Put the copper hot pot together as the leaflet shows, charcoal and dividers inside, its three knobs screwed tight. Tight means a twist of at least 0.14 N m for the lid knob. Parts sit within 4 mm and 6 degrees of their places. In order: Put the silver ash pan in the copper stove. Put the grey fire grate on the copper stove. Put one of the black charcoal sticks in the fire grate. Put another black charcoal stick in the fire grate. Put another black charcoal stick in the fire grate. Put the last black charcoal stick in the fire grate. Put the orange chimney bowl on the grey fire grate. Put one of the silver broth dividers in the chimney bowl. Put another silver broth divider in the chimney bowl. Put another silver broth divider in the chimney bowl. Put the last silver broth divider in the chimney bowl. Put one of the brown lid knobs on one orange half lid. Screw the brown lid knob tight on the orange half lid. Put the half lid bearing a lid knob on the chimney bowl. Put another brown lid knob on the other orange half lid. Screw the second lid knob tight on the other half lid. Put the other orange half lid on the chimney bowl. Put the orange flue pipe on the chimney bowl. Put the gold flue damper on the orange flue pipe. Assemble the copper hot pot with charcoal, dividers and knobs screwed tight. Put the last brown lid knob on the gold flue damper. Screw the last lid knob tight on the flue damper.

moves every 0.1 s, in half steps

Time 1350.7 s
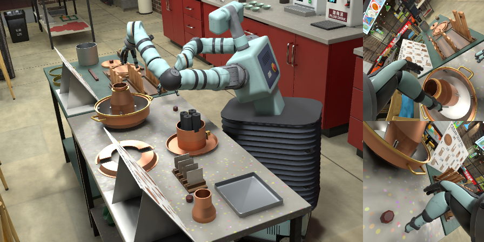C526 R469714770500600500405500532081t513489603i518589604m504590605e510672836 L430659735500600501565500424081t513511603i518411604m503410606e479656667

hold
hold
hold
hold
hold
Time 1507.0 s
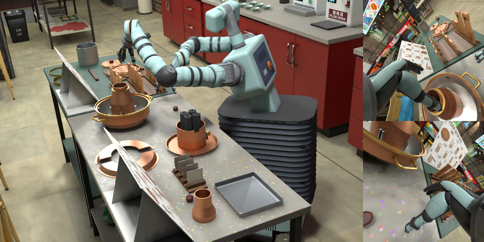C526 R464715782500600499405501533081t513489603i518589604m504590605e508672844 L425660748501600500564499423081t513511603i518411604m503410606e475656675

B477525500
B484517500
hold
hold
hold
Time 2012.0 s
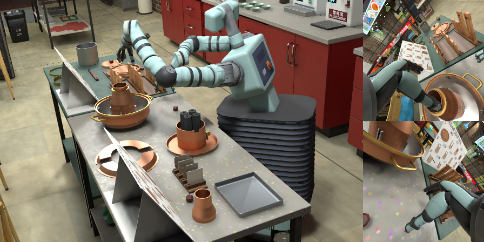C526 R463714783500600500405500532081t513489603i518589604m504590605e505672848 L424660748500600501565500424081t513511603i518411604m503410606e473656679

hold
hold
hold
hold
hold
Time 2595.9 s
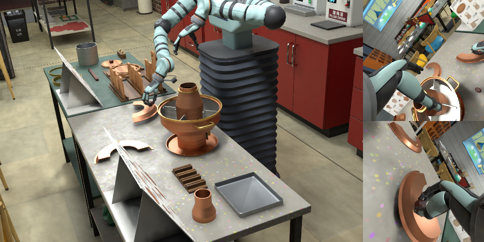C526 R445719757489599508421497438018t513524604i518553605m503556605e465642836 L495637702500600500595500532081t512510603i518411604m504411605e581601671

R501512502
hold
hold
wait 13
Rt499513496m501491496
hold
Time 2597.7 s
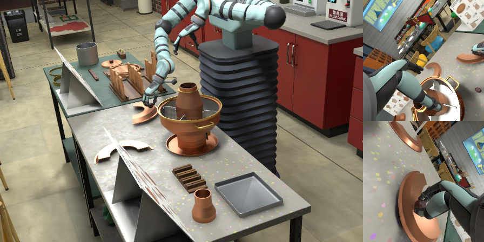C526 R445720757489599508421496438018t513524604i518553605m503556605e466643835 L495637702500600500595500531081t512510603i518411604m504411605e581601671

hold
R501498502501500504500
R501500502503500508500
R501502502503500508500
R503504501504500509500
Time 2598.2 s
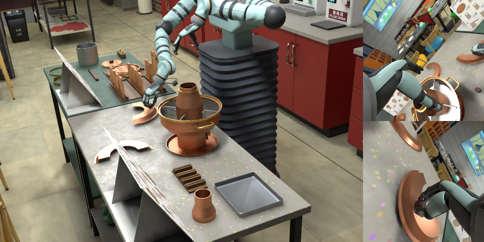C526 R445721757485598510422494438018t512524604i518553605m504556605e467644834 L495637702500600500595500531081t512510603i518411604m504411605e581601671

R504504502504500509500
R502502503503500508500
R503502501502500506500
R501504502
R501504504
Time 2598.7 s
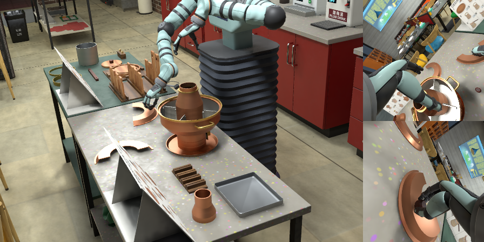C526 R445723757479597512422491438018t512524604i518553605m504556605e470646832 L495637702500600500595500531081t512510603i518411604m504411605e581601671

R502502503
hold
R501498502
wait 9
Rt501513496i499493498
hold
Rt501510497i499495498m500493497
R501496502t500504499i500498499m500498499
Rt500499500i500501500m500501500
Rt500499500i500501500m500501500
Rt500498500i500502500m500502500
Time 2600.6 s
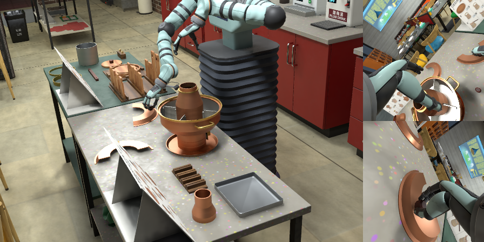C526 R445724757479597512422491438021t512522604i518555605m503557606e470646832 L495637702500600500595500531081t512510603i518411604m504411605e581601671

Rt500498500i500503500m500502500
Rt500494500i500507500m500505500
R499496503498502497500t501493500i500508500m500506500
R499496503496504493500
R501498504496506493500
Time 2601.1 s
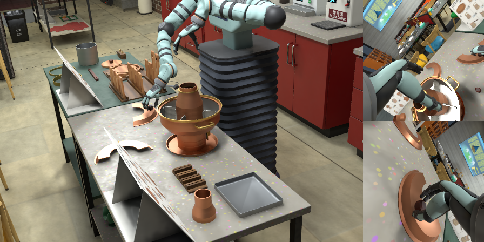C526 R445724757482598511421492439035t512516604i518563605m503563606e470646832 L495637702500600500595500531081t512510603i518411604m504411605e581601671

R499498506496506493500
R498496504494506492500t500500501
R498496504494506492500
R498498504496504493500
R499498503496504493500
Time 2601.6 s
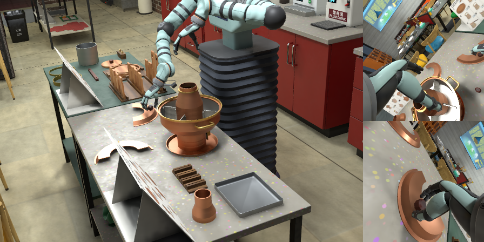C526 R444724758489599508417495444037t513515605i518564605m503564606e469646834 L495637702500600500595500531081t512510603i518411604m504411605e581601671

R501498504494506492500
R499498506493506493500e495494503
R498498504494506494500
R498496504496506493500
R501498504494506492500
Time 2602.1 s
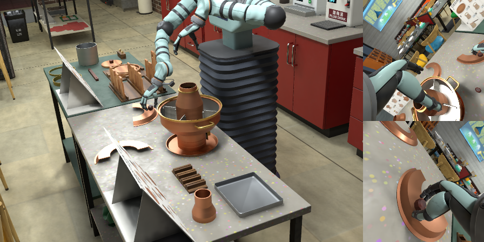C526 R444724758498600502414499450037t513515605i518564605m503564606e468646835 L495637702500600500595500531081t512510603i518411604m504411605e581601671

R499498503494506494500
hold
R501496502499500498500
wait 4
R502498503
hold
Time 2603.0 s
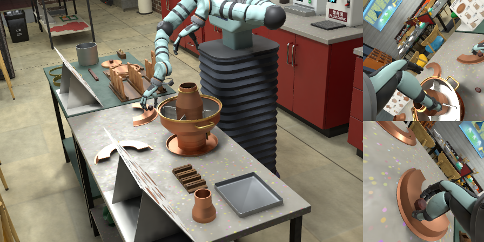C526 R444725758500600500413500451037t513515605i518564605m503564606e468646836 L495637702500600500595500531081t512510603i518411604m504411605e581601671

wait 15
R499496503t500506500i500496501m500494500
Rt500512500i500490501m500489500
R499496503t500512500i500488500m500488500
Rt500507499i500495499m500497499
Rt501513496i499492497m500497498
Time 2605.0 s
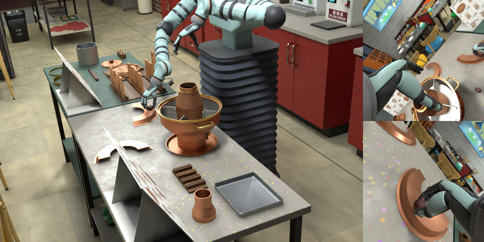C526 R444724758500600500413500451021t513523605i518557606m503555606e468646836 L495637702500600500595500531081t512510603i518411604m504411605e581601671

Rt502521492i499488495m501496497
Rt502521492i499486495m501494497
R501496502500502500500t502521492i499485495m501493498
R501496502500512500500i499484495
R501498502500522500500m500493498
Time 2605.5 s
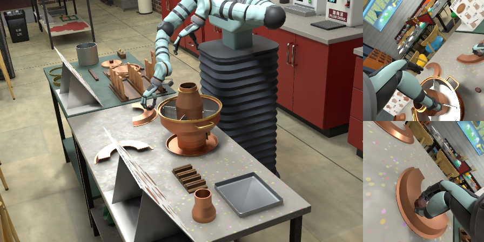C526 R444724758500600500411500455019t513525604i518557605m504555605e469646835 L495637702500600500595500531081t512510603i518411604m504411605e581601671

R501498502500526500500t501514496i500489497m500495498
R502498503498528501500t502515496
R502498503498530501500i499489497
R499498503500530500500t504517494i499488496m500494498
R501498502500528500500t504515495i499489497m500495498
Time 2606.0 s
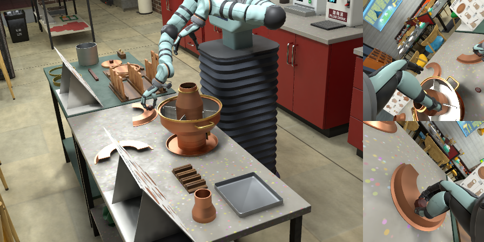C526 R444725758500600500401500483018t511524604i519556605m503555605e474650831 L495637702500600500595500532081t512510603i518411604m504411605e581601671

R502498503501526502500
R502498503501516502500t504516495
R501498502500506500500t504515496m500496499
hold
Rt504516495m500495499
Rt504519494i498487496
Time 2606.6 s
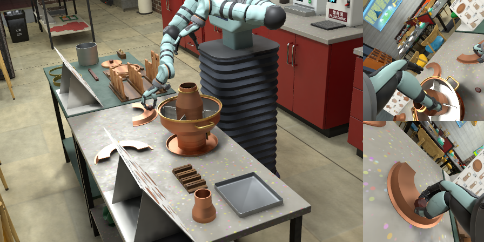C526 R444725758500600500400500493019t512524604i519556605m503555605e476651828 L495637702500600500595500531081t512510603i518411604m504411605e581601671

Rt505521493i498486496m501494498
Rt505522492i498485495
hold
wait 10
Rt506526490i499482494m500492497
Rt506527488i499481493
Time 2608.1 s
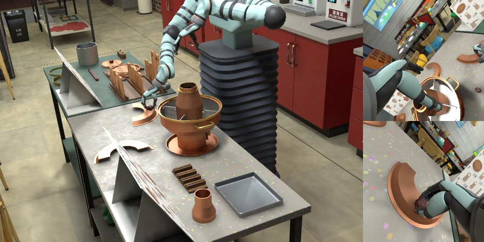C526 R444725758500600500400500493018t512525604i518556605m503554605e476651828 L495637702500600500595500531081t512510603i518411604m504411605e581601671

R501490502
R501478502e488492503
R499470503e486488507
R499468503e488492508
R502470503t502522492i500481494m501493497
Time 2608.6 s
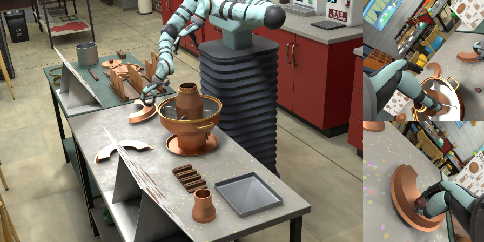C526 R444719758500600500400500493017t515526604i517557606m503554605e474649830 L495637702500600500595500531081t512510603i518411604m504411605e581601671

Rt502524490i500479493m501492497
R501492502t502525489i500479492
hold
Rm500492496
hold
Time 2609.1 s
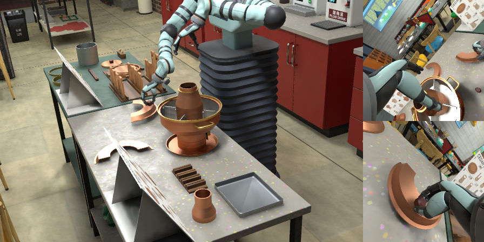C526 R444718758500600500400500493017t514526604i520557606m503554605e473649831 L495637702500600500595500532081t512510603i518411604m504411605e581601671

hold
hold
hold
hold
hold
hold
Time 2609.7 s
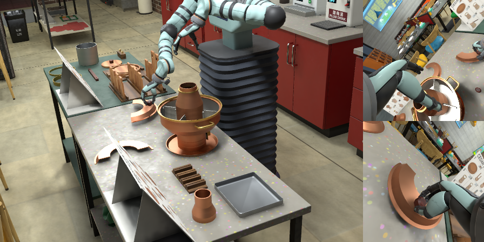C526 R444718758500600500400500493017t514526604i520557606m503553604e473649831 L495637702500600500595500531081t512510603i518411604m504411605e581601671

hold
Rt502525489i497479492m501493497
hold
hold
hold
hold
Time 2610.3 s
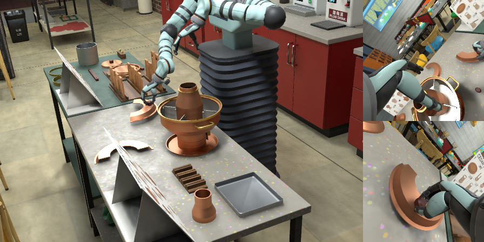C526 R444718758500600500400500493017t514526604i517557606m503553605e473649831 L495637702500600500595500531081t512510603i518411604m504411605e581601671

hold
Rt501525489
hold
hold
hold
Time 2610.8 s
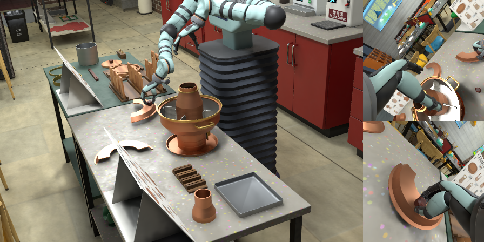C526 R444718758500600500400500493017t513526604i517557606m503554605e473649831 L495637702500600500595500531081t512510603i518411604m504411605e581601671

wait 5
Rt501525490
hold
hold
hold
hold
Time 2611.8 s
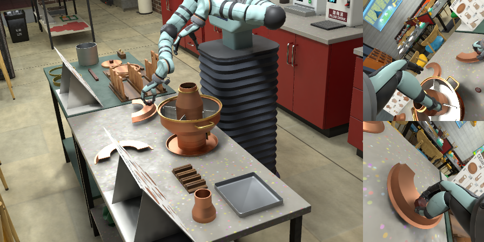C526 R444718758500600500400500493017t512526604i517557606m503554605e473649831 L495637702500600500595500531081t512510603i518411604m504411605e581601671

hold
hold
hold
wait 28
R501468502 L507506478
R501438502 L514516449
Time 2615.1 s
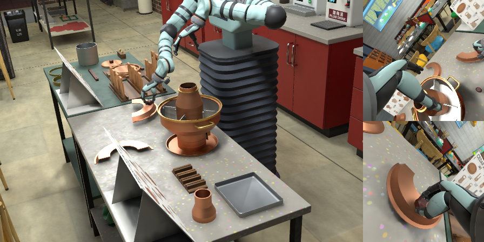C526 R444716758500600500400500493017t511526604i517557606m503554605e472649832 L495638700500600500595500531081t512510603i518411604m504411605e583600671

R502422503e478482514 L519524432e554490512
R502414503e476478511 L521526423e549500513
R501412502e481480508 L521528421e542512513
R500412500t504526490e483480504 L521528421497500499500e536524510
R499412503e484480501 L520528419
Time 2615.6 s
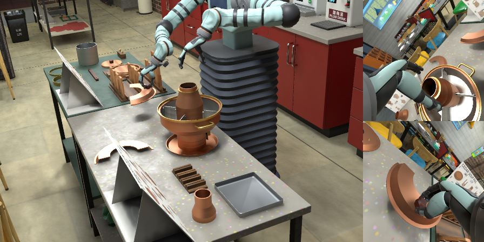C526 R444693758500600500400500493017t511526604i517557606m503554605e467644835 L500646678500600500595500531081t512510603i518411604m504411605e596601674

R501412502e486480497 L520528419
R501412502e487478494 L521528421
R501412502e487476492 L520526422
R499412503e488476489 L520526422
R502412503e488474486 L519524427
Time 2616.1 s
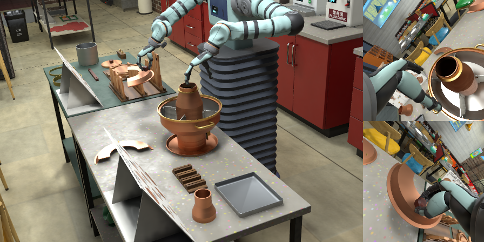C526 R444670758500600500400500493017t512526604i517557606m503554605e463638834 L506655655500600500595500531081t512510603i518411604m504411605e600610676

R502412503t504525490m501493498 L515518444
R501414502 L510512462
R501428502 L505504482
R502446503e484462491
R501470504t504524490i500480492e488470496
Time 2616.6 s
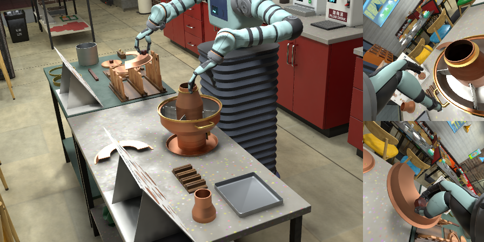C526 R444652758500600500400500493017t512526604i517557606m503554605e460630831 L508659645500600500595500531081t512510603i518411604m504411605e599614676

Re496488498
Rt503523491i499481493
hold
hold
hold
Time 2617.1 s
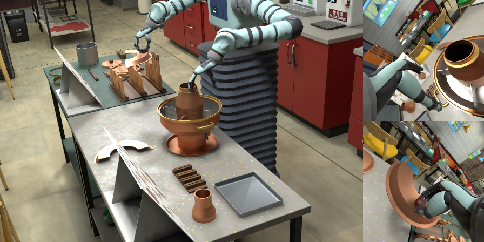C526 R444650758500600500400500493017t512526604i518556605m503554605e459628831 L508658645500600500595500531081t512510603i518411604m504411605e599613676

hold
hold
hold
hold
hold
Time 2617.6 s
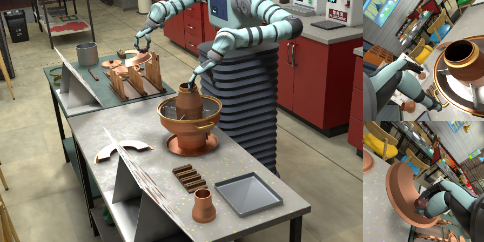C526 R444650758500600500400500493017t512526604i518556605m503554605e459628831 L508658645500600500595500531081t512510603i518411604m504411605e599613676

Rt505524491 B500501500
B499502500
L501496502 B498503500
R504494502 B498505500
B498506500
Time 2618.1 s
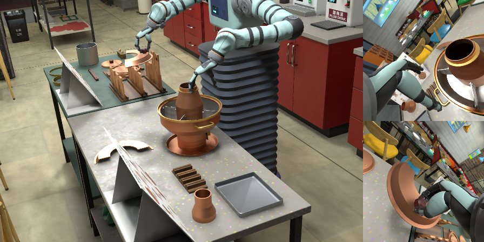C526 R445650757500600500400500493017t513525604i518556605m503554605e460628830 L509658644500600500595500531081t512510603i518411604m504411605e600613675

B497507500
B496508500
B496508500
B496509500
B496509500
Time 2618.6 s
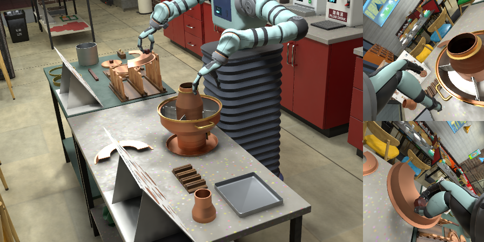C526 R448649754500600500400500493017t513525604i518556605m503554605e464628827 L512658641500600500595500531081t512510603i518411604m504411605e603613672

B496509500
Rt503523490m500494497 B496509500
B496509500
B496508500
Rt503525490i499480493 B497507500
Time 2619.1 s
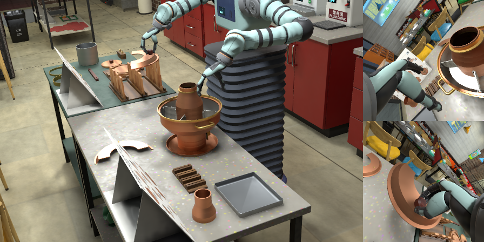C526 R452650750500600500400500493017t513525604i518556605m502553605e467628823 L516658637500600500595500531081t512510603i518411604m504411605e607613668

B498506500
B498505500
B498504500
B498503500
Rt504526490i498479492
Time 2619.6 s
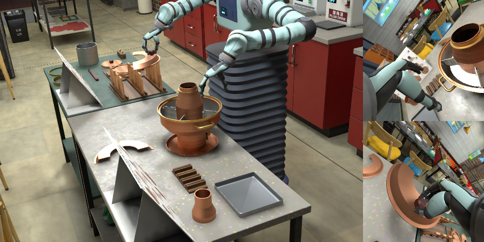C526 R454650748500600500400500493017t512526604i518556606m502554605e469628821 L518658635500600500595500531081t512510603i518411604m504411605e609613666

B498505500
B494515499
B488527499
B483538500
B479547500
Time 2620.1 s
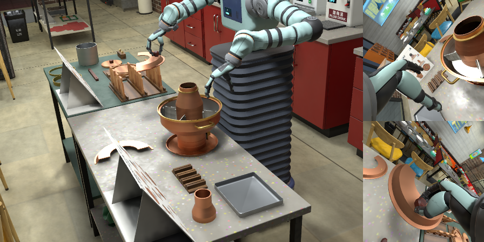C526 R462650741501600499400501494017t513526604i516557606m502554605e478628812 L525658628501600499595499531081t512510603i518411604m504411605e618613658

B477551500
B478550500
Rt503525490 B480546499
L491492511 B484537499
B489525500
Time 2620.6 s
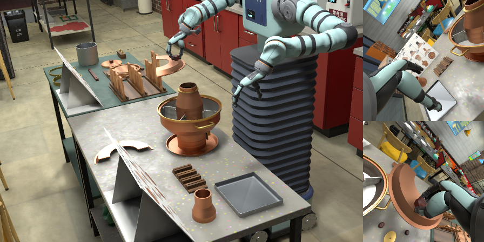C526 R484649719500600500400500494017t513526604i516557606m502554605e498628794 L547659606500600500595500531081t512510603i518411604m504411605e637613638

B494512500
hold
hold
hold
hold
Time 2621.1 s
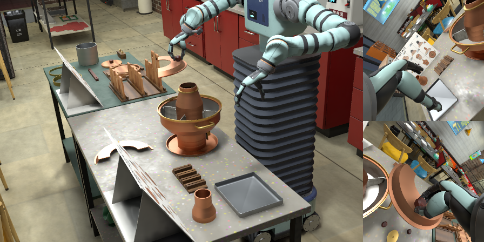C526 R485650719500600500400500494017t513526604i516557606m502554605e501628791 L548658606501600499595500531081t512510603i518411604m504411605e640613636

Rt502525490
hold
hold
hold
hold
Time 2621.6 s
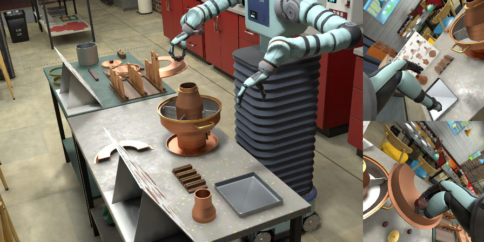C526 R486649718500600500400500494017t512526604i516557606m502554605e501628791 L549658605500600500595500531081t512510603i518411604m504411605e640613636

hold
R503502501e493492500 L503504501
R504516499e479482504 L503518501e498498497
R503532501e470480506 L502534503e498500494
R499544503e468482507 L501544504e497514495
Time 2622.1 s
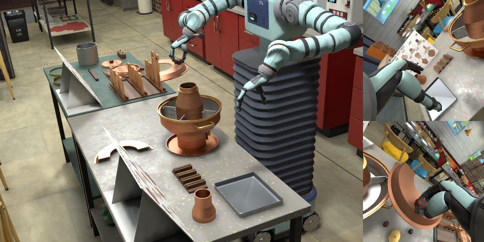C526 R486654718500600500400500494017t512526604i516557606m502554605e497625792 L549663605500600500595500531081t512510603i518411604m504411605e640614635

R498548504e472482504 L499548503e495522496
R501540504e477484501 L501542502500500500500e495522496
R502532503e481480496 L504536502e496522498
R504524502e483470492 L504526502e496520498
R502508503e487458492 L503510505e499514498
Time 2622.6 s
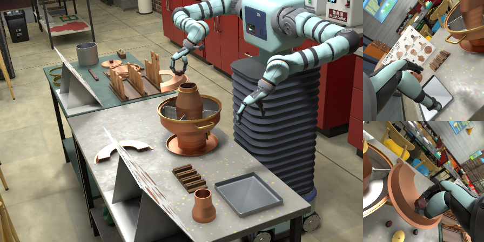C526 R486667718500600500400500494017t512526604i516557606m502554605e490620792 L549676604500600500595500531081t512510603i518411604m504411605e639619635

Re496466493 Le499504498
hold
hold
hold
hold
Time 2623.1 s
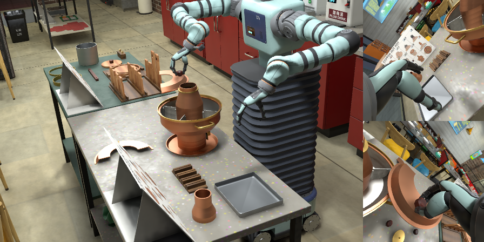C526 R486667718500600500400500494017t512526604i516557606m502554605e490615792 L549676605500600500595500531081t512510603i518411604m504411605e640620635

hold
L501496502
R502496503
hold
hold
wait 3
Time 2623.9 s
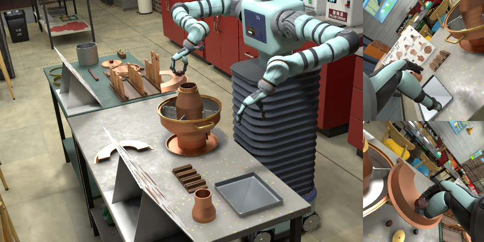C526 R486667718500600500400500494017t512526604i516557606m502554605e490615792 L549676605501600500595500531081t512510603i518411604m504411605e639620635

R510474493500498500500
R521452481501494502500
R527440475499492503500
R530434473499492503500
R535438467499490503500
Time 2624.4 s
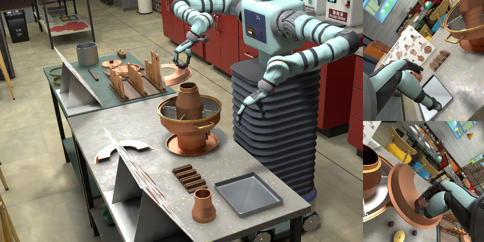C526 R491655712499600500401499489017t512526604i516557606m502554605e492607787 L549676605501600500595500531081t512510603i518411604m504411605e639620635

R540446459499490503500
R544462454499488503500t502524490
R549478451499486503500e526502449
R552490448499486503500e528512448
R554500447499486503500e532510447
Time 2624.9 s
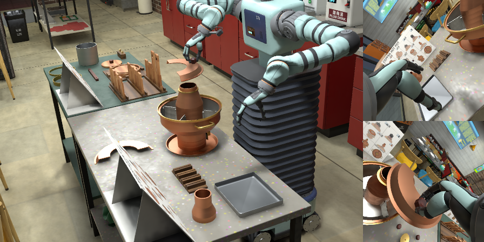C526 R503647698497600500403497477017t511526604i516557606m502554605e499603773 L549676605501600500595500531081t512510603i518411604m504411605e639620635

R552506448498486501500
R550512449497486502500
R546522454498486504500
R539532462498488504500
R532544472497490502500
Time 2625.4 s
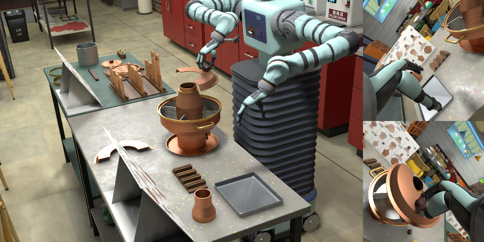C526 R516653684494600500407495465017t510526604i516556606m502554605e508608761 L549676605501600500595500531081t512510603i518411604m504411605e639620634

R523554480
R512562489498496501500
R506564498t504525490
R502554503
R501538504
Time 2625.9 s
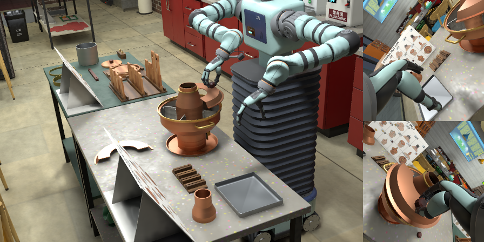C526 R519670680494600499408494462017t510526604i516556606m502554605e511619757 L549676605501600500595500531081t512510603i518411604m504411605e639620634

R502518503e503506498
hold
hold
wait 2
R501496504
hold
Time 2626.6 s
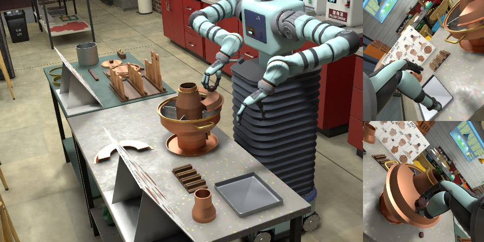C526 R519673680494600499408494462017t510526604i516556606m502554605e511619757 L549676605501600500595500531081t512510603i518411604m504411605e639620634

Rt505525490
R498496501500502500500e505496497
R494498499498504501500e507490493
R492500498498504501500e506488494
R493500500497504499500e506490494
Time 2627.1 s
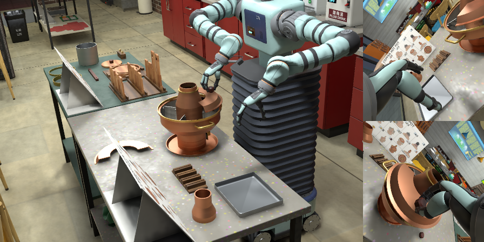C526 R518674680494600499407494464017t511526604i516556606m502554605e512618757 L549676605500600500595500531081t512510603i518411604m504411605e639620634

R493498500498504501500e507490493
R493500500498504501500e509488492
R497504502e507490493
R501502502e507494493
R502504503e506500494
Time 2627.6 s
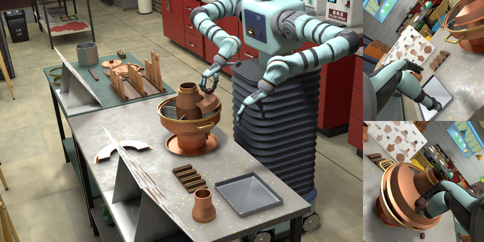C526 R516675679494600498406493466017t511526604i516556606m502554605e513615756 L549676605501600500595500531081t512510603i518411604m504411605e639620634

R501506504
R499506503
R501506502
R502504503
R502504503
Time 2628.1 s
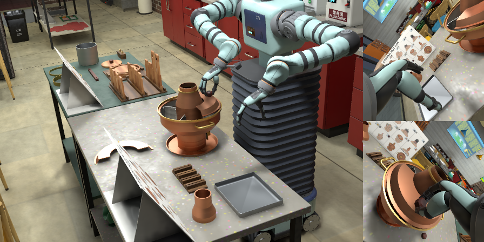C526 R516678679494600498406493466017t511526604i516556606m502554605e513616755 L549676605501600500595500531081t512510603i518411604m504411605e639620634

R502506503
R501506504
R501504504
R502502503
hold
